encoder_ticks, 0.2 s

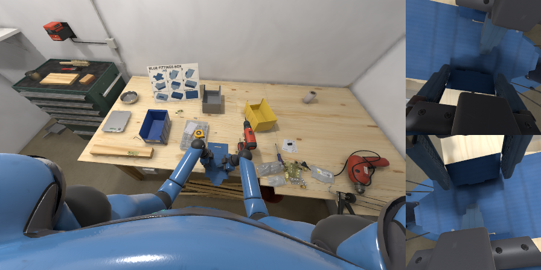R joints -5 0 87 32 -85 -87, 430 -68 829, 1 53 -85, 100 -1 0, 0. L joints -22 6 87 18 -86 -68, 444 -6 848, 0 -33 -94, -100 1 0, 86. Torso joints 771. Base. Camera 99 7 1685, 55 6 -83, 10 -99 0
1992,2044,3043,2408,1086,1060,0,1797,2117,3039,2251,1067,1271,86,771,0,0,2048

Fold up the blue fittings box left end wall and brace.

1991,2046,3034,2407,1092,1059,0,1758,2137,3015,2152,1039,1312,74,770,0,0,2048
